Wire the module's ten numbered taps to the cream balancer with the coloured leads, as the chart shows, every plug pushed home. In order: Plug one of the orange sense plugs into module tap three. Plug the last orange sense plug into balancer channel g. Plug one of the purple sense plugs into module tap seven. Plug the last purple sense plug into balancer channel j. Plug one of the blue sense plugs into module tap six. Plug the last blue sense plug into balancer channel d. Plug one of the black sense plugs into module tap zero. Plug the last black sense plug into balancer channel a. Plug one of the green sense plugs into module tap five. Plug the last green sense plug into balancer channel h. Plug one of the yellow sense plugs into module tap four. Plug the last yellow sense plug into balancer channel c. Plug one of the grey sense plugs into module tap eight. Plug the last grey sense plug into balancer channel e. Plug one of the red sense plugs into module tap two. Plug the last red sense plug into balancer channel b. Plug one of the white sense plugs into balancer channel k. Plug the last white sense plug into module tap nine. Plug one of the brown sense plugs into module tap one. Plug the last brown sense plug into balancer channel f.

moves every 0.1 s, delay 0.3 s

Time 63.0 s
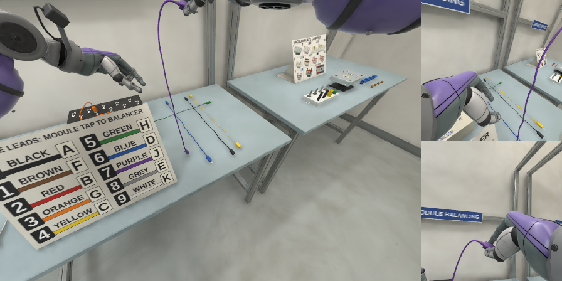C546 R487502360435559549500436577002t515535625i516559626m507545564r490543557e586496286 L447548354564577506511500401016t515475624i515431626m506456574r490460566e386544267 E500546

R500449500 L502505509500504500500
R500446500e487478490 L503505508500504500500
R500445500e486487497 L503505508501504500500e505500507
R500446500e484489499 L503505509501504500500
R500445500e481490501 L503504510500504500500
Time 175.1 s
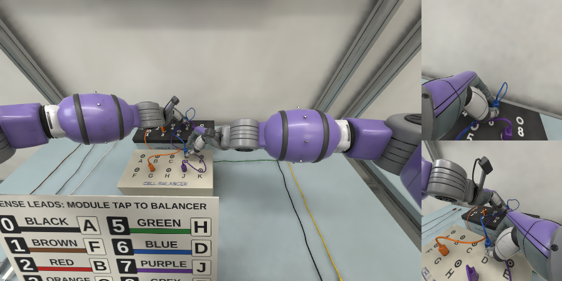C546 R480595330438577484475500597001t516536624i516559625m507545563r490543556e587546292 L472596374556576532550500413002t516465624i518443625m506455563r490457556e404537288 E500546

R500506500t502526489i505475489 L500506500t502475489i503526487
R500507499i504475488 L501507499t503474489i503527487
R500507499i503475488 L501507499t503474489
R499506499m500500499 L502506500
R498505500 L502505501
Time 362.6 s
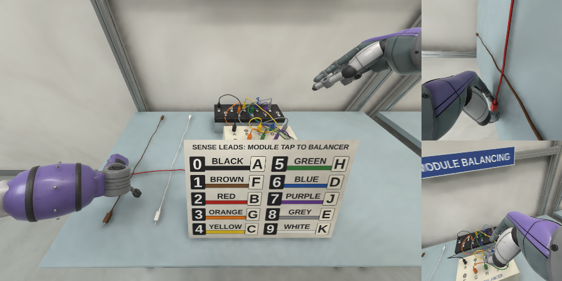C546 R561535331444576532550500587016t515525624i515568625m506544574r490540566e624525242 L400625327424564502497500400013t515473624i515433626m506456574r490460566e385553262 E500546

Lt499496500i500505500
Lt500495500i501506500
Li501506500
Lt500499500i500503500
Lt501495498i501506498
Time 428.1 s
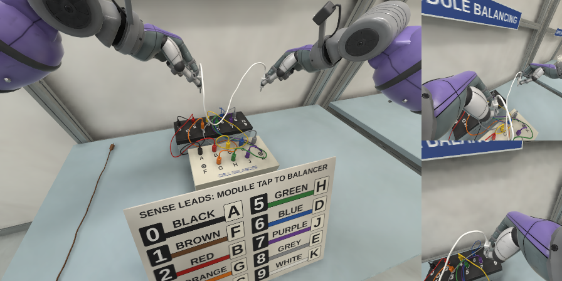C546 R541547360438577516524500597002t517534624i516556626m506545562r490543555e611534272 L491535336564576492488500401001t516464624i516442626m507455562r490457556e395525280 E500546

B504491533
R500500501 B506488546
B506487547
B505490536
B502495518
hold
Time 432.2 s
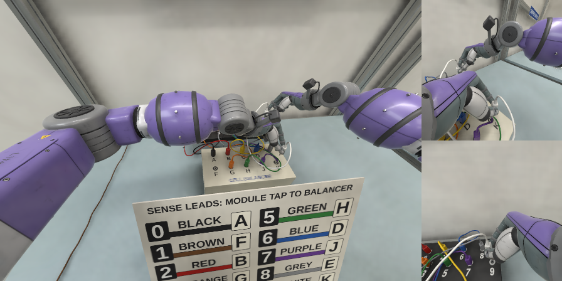C546 R556586373436577509515500599002t516534624i516556626m506545562r490543555e608550273 L553584323557577470453500412001t516464624i516442625m507455562r490457555e440550301 E500546

hold
hold
L497503503
L494506506
L493510506
L496512504500501500500t501485495r500500501
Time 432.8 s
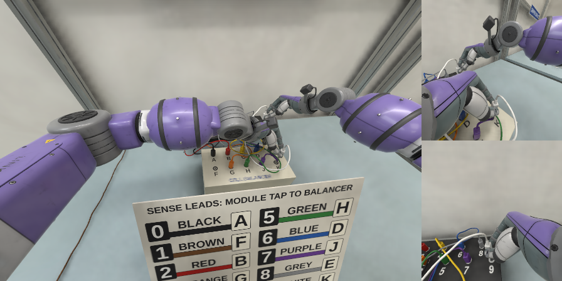C546 R556588373436577509515500599002t516534624i516556626m506545562r490543555e608550273 L553586324557577470453500412001t516465624i516442625m507455562r490457555e440550301 E500546

L500511501
L504508498
L508504493
L512502490
L514500489
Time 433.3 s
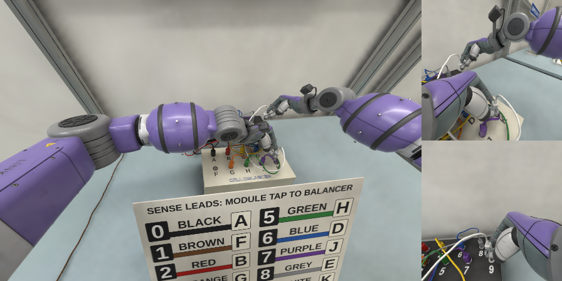C546 R556588373436577509515500599002t516534624i516556626m506545562r490543555e608550273 L552591325556577469452500412001t515464624i516442625m507455562r490457556e439553300 E500546

L514500489
L512500490
L510499491
L506498494
L502497498
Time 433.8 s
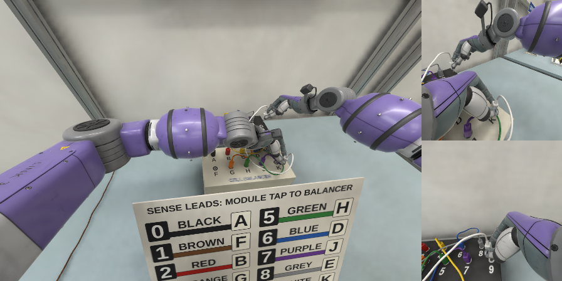C546 R556588373436577509515500599002t516534624i516556626m506545562r490543555e608550273 L558592320556577469452500412001t515464624i516442625m507455562r490457556e444555300 E500546

L497490503e497491502
L492484506e493485503
L488486510
L486494511
L489501509
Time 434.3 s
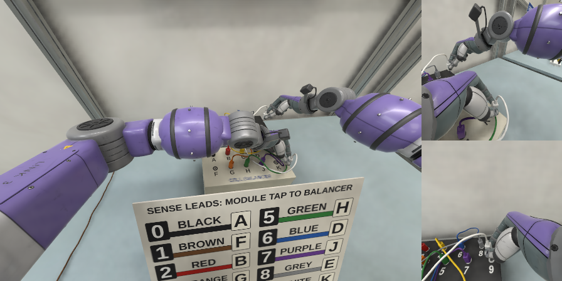C546 R556588373436577509515500599002t516534624i516556626m506545562r490543555e608550273 L559589319556577470452500412001t515464624i516442625m507455562r490457556e445555300 E500546

L492504507
L496504503
L498502501
hold
hold
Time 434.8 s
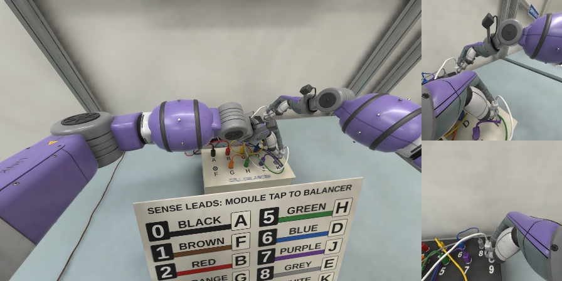C546 R556588373436577509515500599002t516534624i516556626m506545562r490543555e607550273 L553588324557577469452500412001t515464624i516442625m507455562r490457556e440551301 E500546

L499505500
L499510500
L500512500
L501509500
L505506500
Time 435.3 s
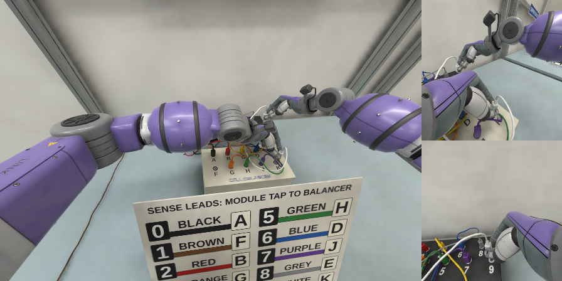C546 R556588373436577509515500599002t516534624i516556626m506545562r490543555e607550273 L553589324556577469452500412001t515464624i516442625m507455562r490457556e440552300 E500546

L509502499
L511501499
L511500499
L511500499
L510500499
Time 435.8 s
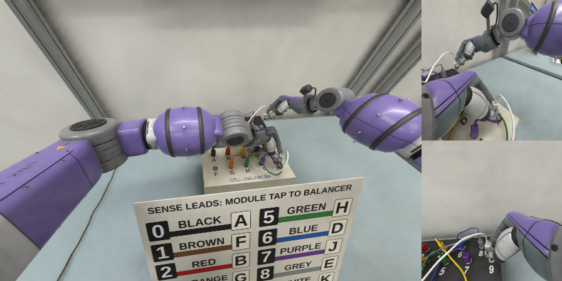C546 R556588373436577509515500599002t516534624i516556626m506545562r490543555e608550273 L555593323556577469452500412001t515464624i516442625m507455562r490457556e442555300 E500546

L506498499
L502495499
L494491501e494492502
L487489502e487490502
L484491502e484492501
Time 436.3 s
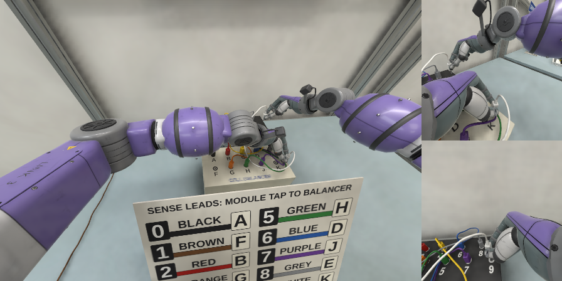C546 R556588373436577509515500599002t516534624i516556626m506545562r490543555e607550273 L559592323556577469452500412001t515464624i516442625m507455562r490457556e446555300 E500546

L486495501
L491498501
hold
hold
hold
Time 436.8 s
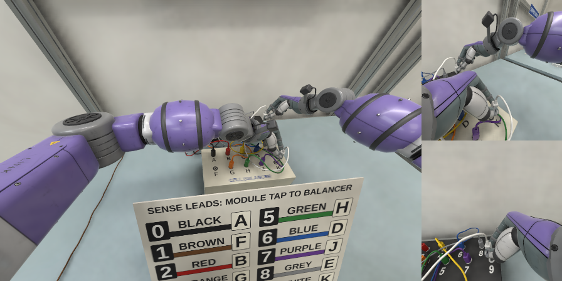C546 R556588373436577509515500599002t516534624i516556626m506545562r490543555e608550273 L553588324557577470453500412001t515464624i516442625m507455562r490457556e440551301 E500546

R500507500 L500504501
R499514500 L500507501
R499516500 L500510500
R500512500 L501509500
R500508500 L500509499
R500507500 L500507500
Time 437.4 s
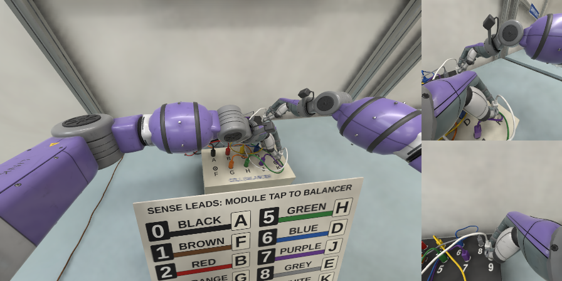C546 R556592373436577509515500599002t516534624i516556626m506545562r490543555e607551273 L553590324556577469452500412001t515464624i516442625m507455562r490457556e440552300 E500546

R500506500 L500506500
R500505500 L500506500t501484494i503516494
R500504500 Lt502481493i504519493
Lt502478492i504522491
Lt502476490i503525489
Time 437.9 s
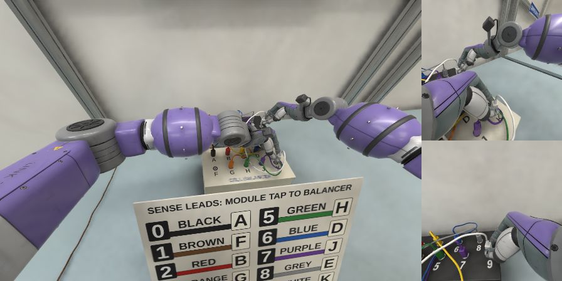C546 R556595373436577510515500599002t515534624i516556626m506545562r490543555e606553273 L553593324557577469452500412001t515464624i516442625m507455562r490457556e441555300 E500546

Lt503473488i502528486
Lt503470486i504530484
Rt501517494i503481492m500500501 Li505530485
Rt502526490i505473487r500500501 Lt503471487i504529485
Rt503527489i506472486 Li505529486
